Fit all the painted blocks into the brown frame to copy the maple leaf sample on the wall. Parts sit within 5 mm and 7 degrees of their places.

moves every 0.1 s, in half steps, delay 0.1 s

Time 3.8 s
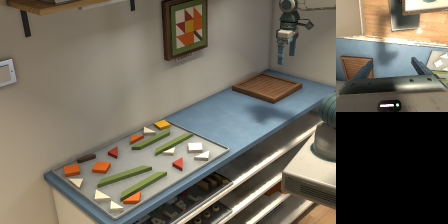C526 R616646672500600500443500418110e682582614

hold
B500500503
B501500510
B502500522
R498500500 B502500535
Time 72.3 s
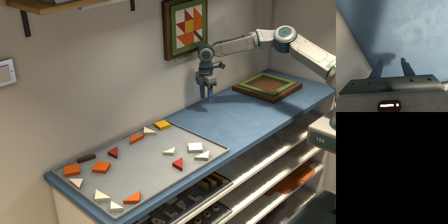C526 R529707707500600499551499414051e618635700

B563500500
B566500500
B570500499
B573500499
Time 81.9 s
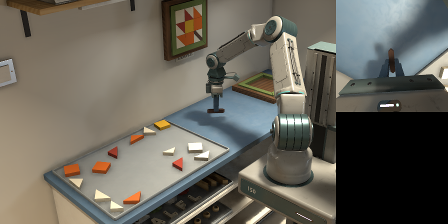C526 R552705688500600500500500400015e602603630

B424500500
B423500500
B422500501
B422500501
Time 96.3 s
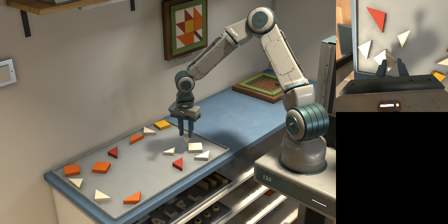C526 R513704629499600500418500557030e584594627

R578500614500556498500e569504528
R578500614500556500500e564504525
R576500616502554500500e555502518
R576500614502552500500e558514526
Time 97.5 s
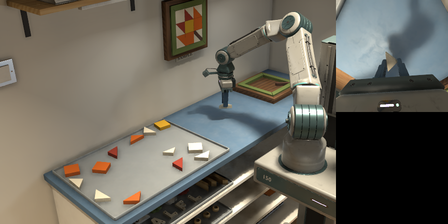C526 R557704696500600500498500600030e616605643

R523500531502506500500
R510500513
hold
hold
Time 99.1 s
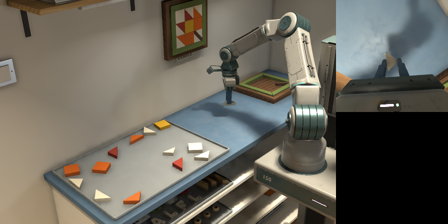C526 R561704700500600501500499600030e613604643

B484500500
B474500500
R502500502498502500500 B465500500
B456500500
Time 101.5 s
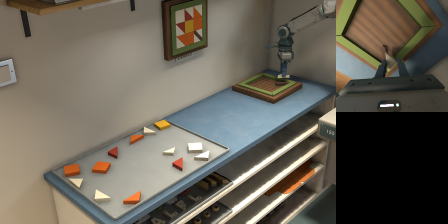C526 R641704776500600500501500600030e694604719

hold
hold
R494512499e503512510
R488522500e509522517
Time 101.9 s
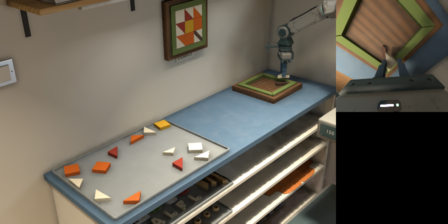C526 R640705776500600500501500600030e694605720

R488524502e509526519
R492514501e508518513
R496506499
hold
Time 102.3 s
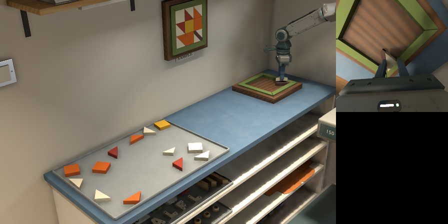C526 R638708777500600500501500600030e695609723

hold
hold
R502510500
R502518500502500500500e509514509
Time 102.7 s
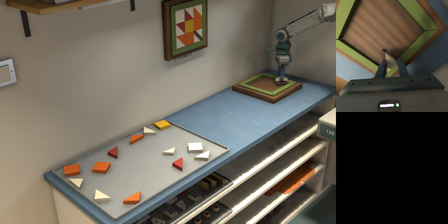C526 R638709776500600500501500600030e695609723

R506522499
R510514497
R508508497
hold
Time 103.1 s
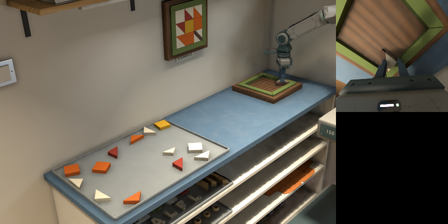C526 R640712776500600501501499600030e697611724

hold
hold
R500500500500500500515
hold
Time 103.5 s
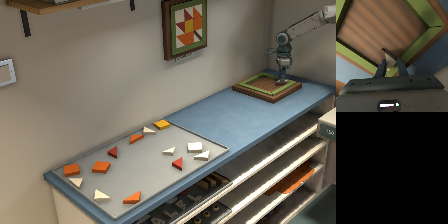C526 R640713776500600501501499600044e697611724

hold
hold
R500496500
R500482498
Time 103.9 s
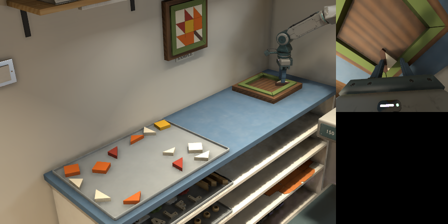C526 R640712776500600501501499600045e697611724

R495468493
R473464470500494500500
R449470443500486500500
R427482416500466500500
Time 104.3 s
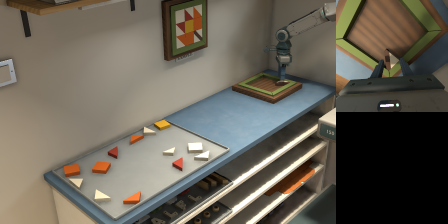C526 R635706770500600501497499600045e695606721

R413492402500448500500
R407498395500434500500
R405500393500426500500
R407500393498418500500
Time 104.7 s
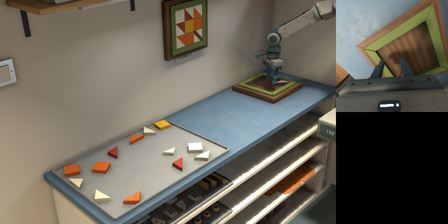C526 R614705747499600501449499586045e687603718

R407502393498412500500
R407502395498406500500
R407502395500402500500
R410500396500400500500
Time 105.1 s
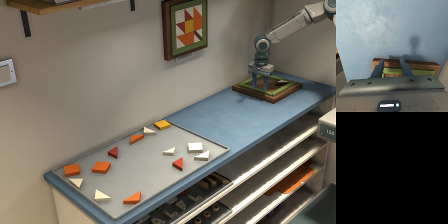C526 R598706728500600500410500543045e676607720

R410500398498400502500e433538510
R415500402498402500500e428544509
R415502404500402500500
R415502404500400500500
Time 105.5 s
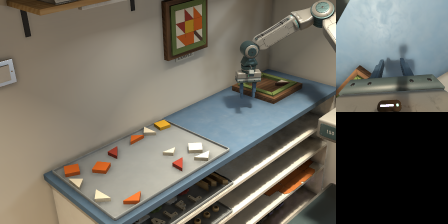C526 R580706707500600500403500475045e661614721

R415502402500400500500
R415502402500402502500
R412502400500402502500
R410500398500400500500
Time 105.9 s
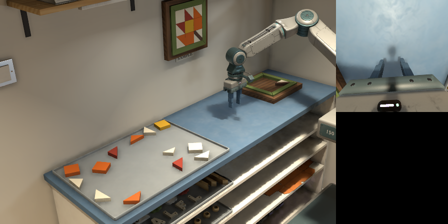C526 R562706687499600500443499418045e642623716

R407502395500402500500
R405502393500406502500
R407502393500412502500e404550425
R407502395500418500500e406552413
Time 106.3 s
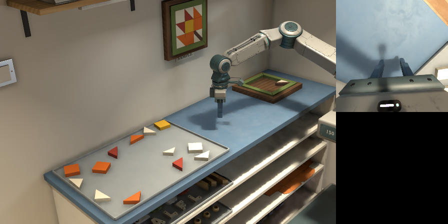C526 R541706663500600500513500401045e622633703

R410504396500426500500e414534396
R417502405500438502500e427522392
R429498418500452502500
R447500441500468502500
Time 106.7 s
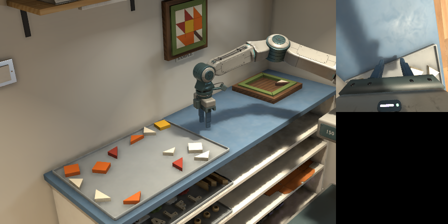C526 R525707644501600499552499414045e606640682

R464500461500482502500
R483500482500492502500
R493498495
hold
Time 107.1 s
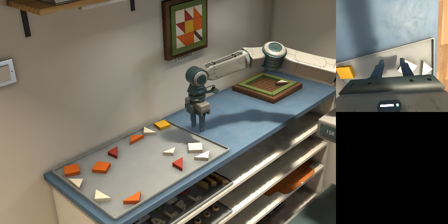C526 R522707641500600500556500417045e603643675

R500500500
B501500500
B508500500
B522500500
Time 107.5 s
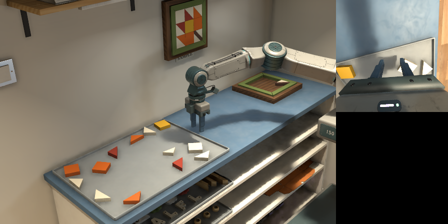C526 R521707640500600499556500417045e602643674

B538500500
B551500500
B559500500
B560500500
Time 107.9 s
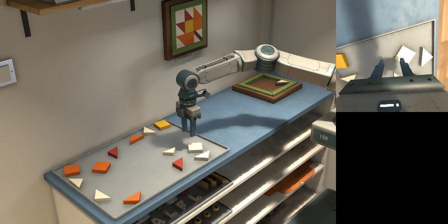C526 R505707625500600500556500417045e589642662

B556500500
B546500500
B533500499
B516500499
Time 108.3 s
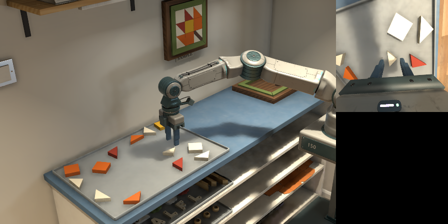C526 R493707613500600500556500417045e575643648

hold
hold
hold
hold
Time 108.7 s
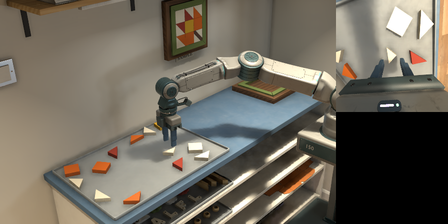C526 R493707613500600500556500417045e574643648

hold
R502514502
R504528501500498500500e501502504
R506542501e498502500
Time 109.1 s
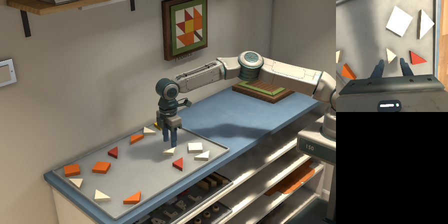C526 R493710614500600500556500417045e574643648

R504544499e498508500
R502536500e498510500
R500522502e498508502
hold
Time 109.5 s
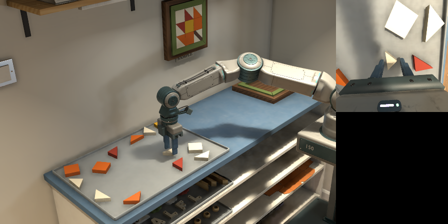C526 R494717614500600500557500418045e574644648

R500504500
hold
hold
R500500500500498500481
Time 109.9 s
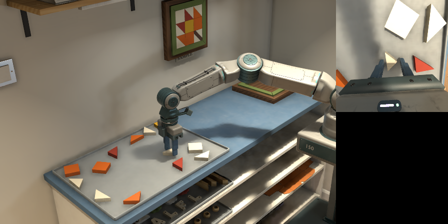C526 R494717614500600500557500418045e574645648

hold
hold
hold
hold
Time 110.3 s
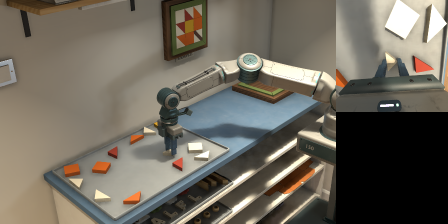C526 R493717614500600500558500418030e574645648

Re499490494
Re501482490
R502498500e500478488
R502486500e503478491
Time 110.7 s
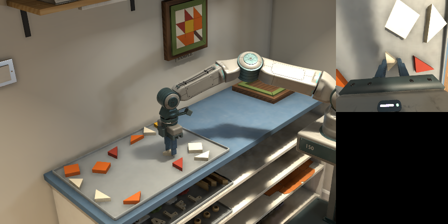C526 R494717614500600500557500418030e574642647

R500470500
R510452511500502500500
R526440528
R553446557500504500500
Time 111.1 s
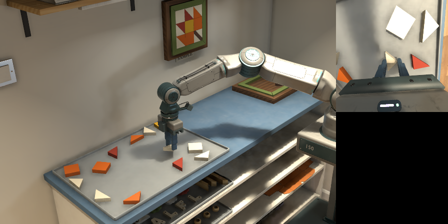C526 R497707617499600500557500418030e577635649

R577466582500508498500
R591488598500510498500
R596496601500512498500e585456598
R598498601500512498500
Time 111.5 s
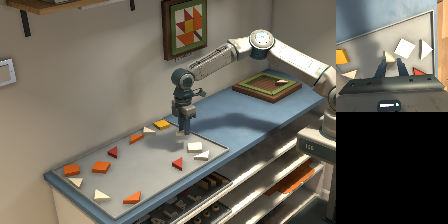C526 R513704634499600500551500414030e591624668

R596498601500514498500
R596498601500514498500
R596500601500516500500
R596500601500516500500
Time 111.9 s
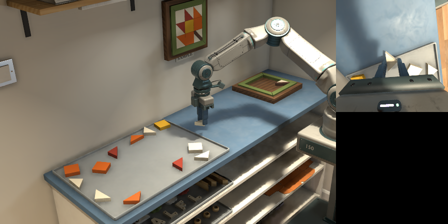C526 R532704655500600500542500409030e611616682

R596500601500518498500
R596498601500518498500
R594500601500518498500
R594498601500516500500
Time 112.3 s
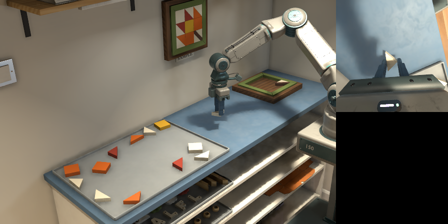C526 R554704678500600500529500404030e631611690

R594500601500516500500
R596498601500518500500
R596500601500518498500
R596500599500516498500
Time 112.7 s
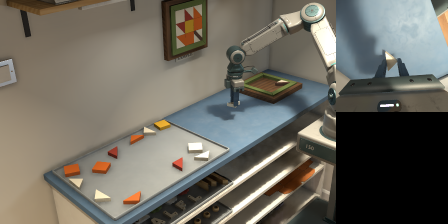C526 R573704699500600500518500402030e651608694

R594500601500516500500
R594500601502516500500
R596500601502514500500e556484485
R596500599500512498500e530464471
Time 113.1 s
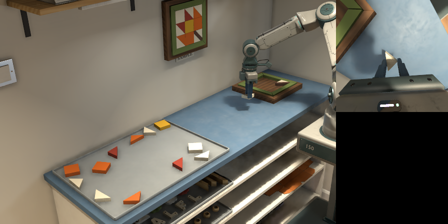C526 R590704717500600500508500400030e666607694

R594498599500512498500e511458466
R587500592500510500500e500468474
R577500582502508500500e500482484
R558498562502506500500e499490492
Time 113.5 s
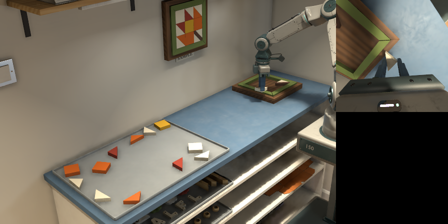C526 R608704736500600500501500400030e668601689

R541500542e495494497
R522500525500502500500e493496497
hold
hold
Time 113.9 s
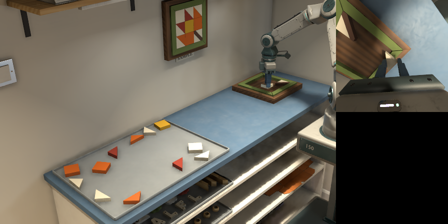C526 R614704742500600500499500400030e667601688

hold
hold
Re487492494
R502500500e474486488
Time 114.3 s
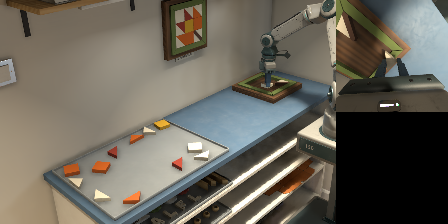C526 R614704742500600500499500400030e666600688

Re474486488
hold
hold
hold
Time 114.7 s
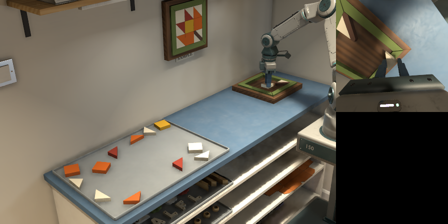C526 R614704742500600500499500400030e663598686

B496500500
B485500500
B468500500
B453500501
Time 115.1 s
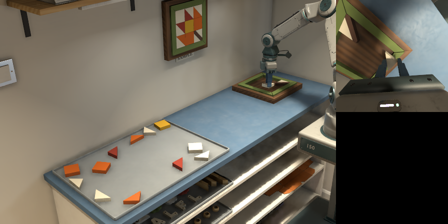C526 R620704747500600500499500400030e667598690

B444500501
B442500502
B446500502
B456500502
